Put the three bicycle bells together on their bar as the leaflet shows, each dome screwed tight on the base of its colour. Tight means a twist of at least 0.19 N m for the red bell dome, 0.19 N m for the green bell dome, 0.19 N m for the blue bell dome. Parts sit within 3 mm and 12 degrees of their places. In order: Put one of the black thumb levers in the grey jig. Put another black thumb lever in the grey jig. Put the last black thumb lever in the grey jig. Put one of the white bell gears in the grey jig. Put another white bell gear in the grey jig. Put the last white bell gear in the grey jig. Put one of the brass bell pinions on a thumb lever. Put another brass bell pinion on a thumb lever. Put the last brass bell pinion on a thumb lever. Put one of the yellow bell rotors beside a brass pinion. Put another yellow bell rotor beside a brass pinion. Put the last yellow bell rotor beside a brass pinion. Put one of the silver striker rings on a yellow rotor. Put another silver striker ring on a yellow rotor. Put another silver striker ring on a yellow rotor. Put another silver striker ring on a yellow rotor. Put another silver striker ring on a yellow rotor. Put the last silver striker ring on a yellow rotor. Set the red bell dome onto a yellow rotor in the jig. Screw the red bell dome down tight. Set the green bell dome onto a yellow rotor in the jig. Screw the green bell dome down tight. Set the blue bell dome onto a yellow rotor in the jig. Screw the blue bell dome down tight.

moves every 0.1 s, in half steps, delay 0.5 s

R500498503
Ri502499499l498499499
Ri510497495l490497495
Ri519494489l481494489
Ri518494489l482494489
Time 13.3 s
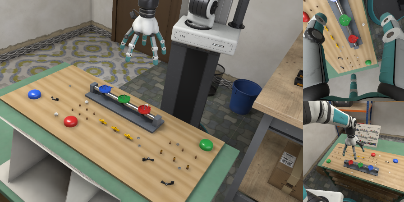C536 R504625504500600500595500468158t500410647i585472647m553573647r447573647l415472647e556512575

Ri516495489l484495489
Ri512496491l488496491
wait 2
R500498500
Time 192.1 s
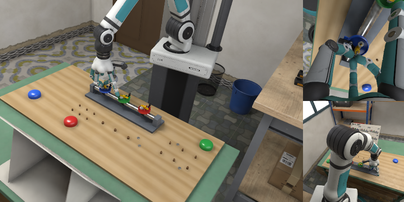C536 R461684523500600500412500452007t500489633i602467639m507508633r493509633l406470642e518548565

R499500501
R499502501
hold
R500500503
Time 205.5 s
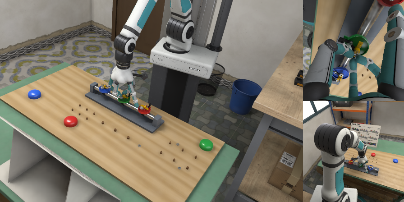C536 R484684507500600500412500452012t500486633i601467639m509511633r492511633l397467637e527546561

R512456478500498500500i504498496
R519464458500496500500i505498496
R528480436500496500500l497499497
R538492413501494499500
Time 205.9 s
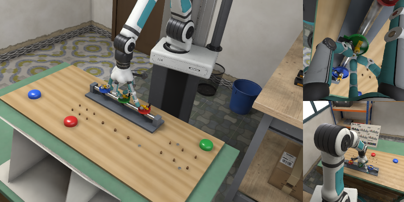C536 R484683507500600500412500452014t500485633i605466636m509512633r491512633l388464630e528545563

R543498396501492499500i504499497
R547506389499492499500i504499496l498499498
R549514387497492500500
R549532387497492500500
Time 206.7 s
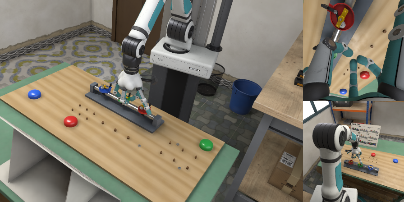C536 R497676478500600500416500446014t500485633i611464631m509512633r491512633l388464630e530551548

R511530473
R504512490
hold
hold
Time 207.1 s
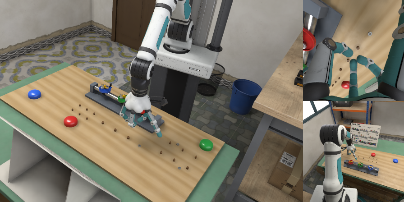C536 R506687456500600501419501442014t500485633i612464629m509512633r491512633l387463629e530563531

hold
R500500500t500499500m501502500r499501500
R503504497t500497500m502503500r498503500
R504512493
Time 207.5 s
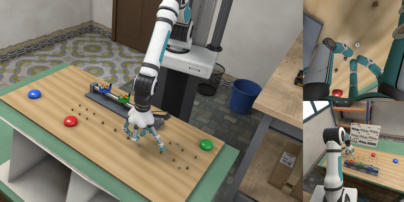C536 R508693450500600500420500441014t500485633i612464629m509512633r491512633l387463629e530566527

R507520490
R507526493
R504528496
R501526501
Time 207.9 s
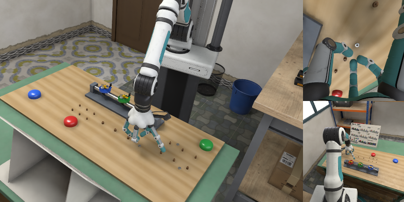C536 R509693450500600500420500441017t500484633i612464629m510513633r490513633l387463629e530567526

R500522503
R499514501
R499508501
hold
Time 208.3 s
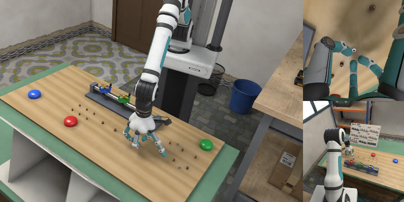C536 R510699448500600500420500441021t500482633i612464629m511515633r489515633l387463629e530570523

hold
Rt500504500m498497500r502497500
Rt500505500m497496500r503496500
Rt500505500m497496500r503496500
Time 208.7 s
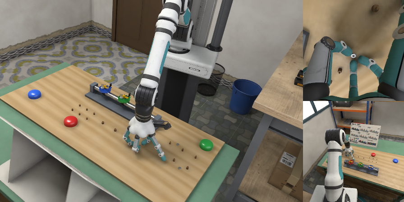C536 R510703447500600500420500441021t500482633i612464629m511515633r489515633l387463629e530572522

Rt500505500m497496500r503496500
Rt500505500m497496500r503496500
Rt500505500m497496500r503496500
Rt500501500m499500500r503496500
Rt500502498i499500501m498498498r501498498l501500501
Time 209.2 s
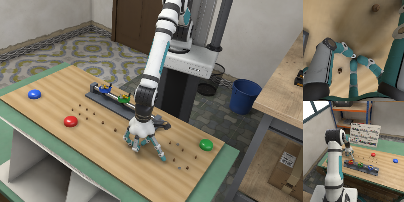C536 R510703447500600500420500441013t500486633i612464629m509512633r491512633l387463629e530572522

Rt500504496i495501504m497497496r502497496l504501504
Ri494502505l507502506
Ri494502505m498497497l507503506
Rt500503498i494502505l506502505
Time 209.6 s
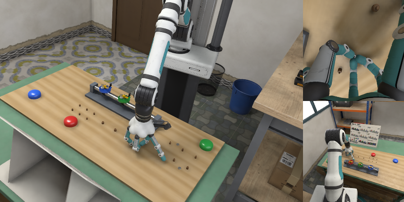C536 R510702447500600500420500441007t500490633i612464629m507510634r493509634l387463629e530572522

Ri494502505l506502505
hold
Ri494502505
R497496503500498500500
R497486506
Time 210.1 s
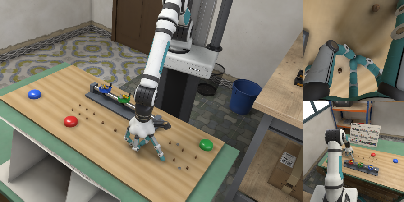C536 R510702448500600500420500441007t500490633i607465634m507510633r493510633l393465634e530572522

R494464516499494501500
R487438535499486501500
R479420559500474500500
R471414585500464500500
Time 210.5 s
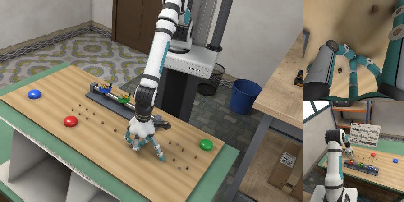C536 R510702448500600500420500440007t500490633i606466635m507510633r493509633l394466635e530572522

R462422606500456500500
R457438621501448499500
R453462628501444499500
R453482628501444501500
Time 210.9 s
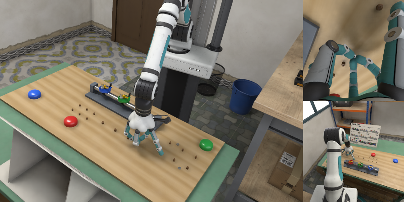C536 R508693453500600500425499434007t500490633i601467639m507510633r493509633l398467638e530563530

R459494617501450501500
R466500599503458500500
R475500572503468500500
R484500547501480501500
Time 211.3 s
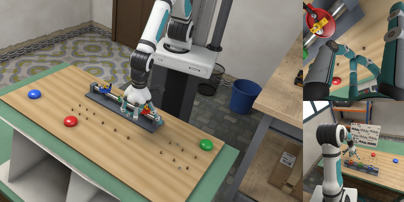C536 R501678475500600499451499413007t500490633i601467639m507510633r493509633l398467639e531549551

R491500527501490501500
hold
hold
hold
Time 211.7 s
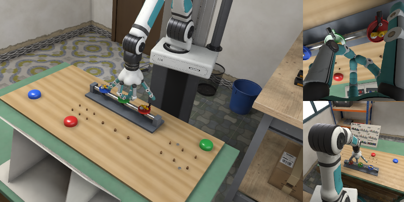C536 R493677498501600499484499401007t500490633i601467639m507510633r493509633l398467639e532545563

R499498501
hold
R500502503
R500508503t500504497m498497498r503498498
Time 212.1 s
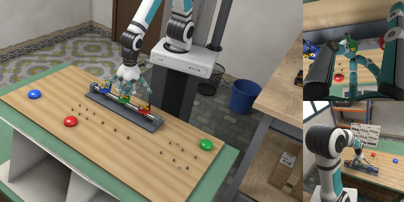C536 R491677503500600500490500400007t500490633i601467639m507510633r493509633l398467639e532544564

R500516503
R500520503
R500518503
R499510501
R499506501
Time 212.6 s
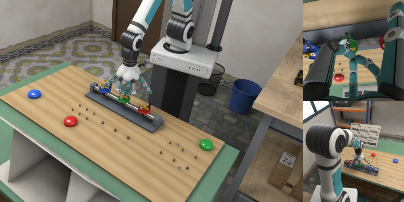C536 R491678503500600500490500400007t500490633i601467639m507510633r493509633l398467639e532544564

R500504503
R500502503
R497500503
hold
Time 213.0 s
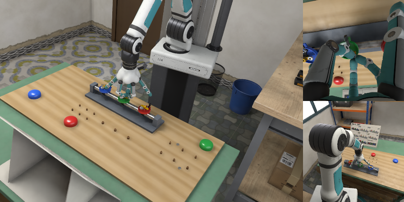C536 R491682503500600500490500400007t500490633i601467639m507510633r493510633l398467639e530545561

R499498501
R500498500t500503497i501500499r502498498
R501500499t500502498i502499499m498498498r501498499l499500499
R503500500l498499498
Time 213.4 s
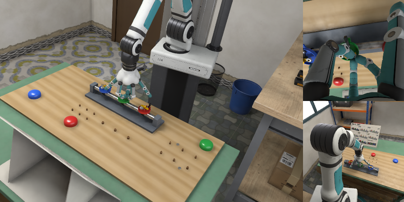C536 R491683503500600500490500400007t500490633i601467639m507510633r493510633l398467639e530546561

R503498503i501500499l497499498
R502498504i501500499l500500499
R500500506
Ri498500501r502498498l502501501
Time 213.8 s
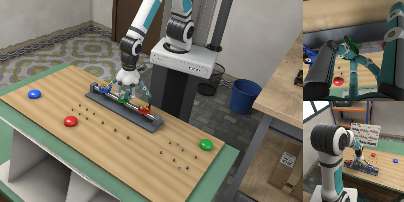C536 R491683503500600500490500400007t500490632i601467639m508510633r494510633l398467639e530546561

R499498504i497501502l504501502
R497498503i497501502
Ri497501502l503501502
R497500500m497497498l502501502
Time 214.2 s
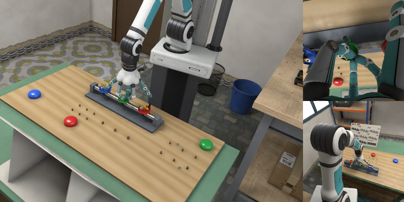C536 R491683503500600500490500400007t500490632i602467638m508510633r493510633l397467638e530546561

R500500500i498501501
Rt500503498i498501501l502501501
hold
Rl501500501
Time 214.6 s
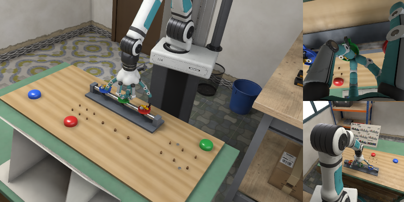C536 R491683503500600500490500400007t500490632i600468640m508510633r493510633l401468639e530546561

hold
hold
R500500500
R500502500
